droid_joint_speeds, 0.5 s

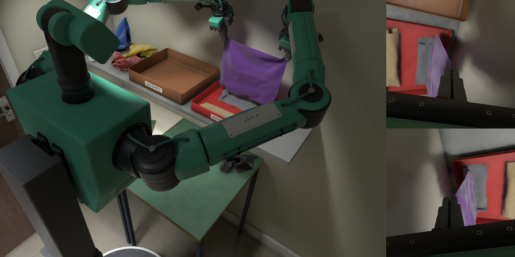R joints 106 36 -85 67 -90 89 -57, 777 -280 1449, 35 8 -94, -94 3 -34, 2. L joints 122 5 -118 57 -62 72 -43, 767 2 1448, 34 -6 -94, 94 3 34, 2. Torso joints 873. Base. Camera -263 -590 1960, 61 44 -66, 60 -80 3

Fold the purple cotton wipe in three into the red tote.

[0.00, 0.00, 0.00, 0.01, 0.00, 0.00, 0.01, 1.00, 0.00, 0.00, 0.00, 0.00, 0.00, 0.00, 0.00, 1.00, 0.000, 0.000, 0.000, 0.000]
